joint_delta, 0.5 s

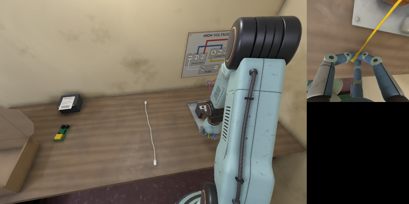R joints 48 30 129 -21 10 106, 221 -332 53, -3 -19 -98, -69 -71 16, 2, tips 0 -16 145, 4 3 146, -5 3 147. Torso joints 289. Base. Head -33 45. Camera 39 166 742, 59 -39 -71, -55 -83 0

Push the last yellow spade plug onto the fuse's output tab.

R640519541472315539553t500534474i458475446m544475444 E500500
